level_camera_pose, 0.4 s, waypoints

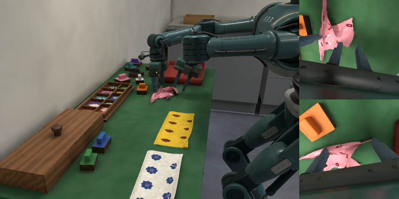R 44 465 1244, 7 100 -3, 32 1 95, 104. L 135 444 1175, -32 94 8, 91 33 -23, 32. Base. Camera 490, 0 40 92, 100 0 0
R511616561507600497532501595104 L534611544468594508591533477032 B500500500

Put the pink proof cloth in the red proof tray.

R511619561 L532616544467594508591534477032
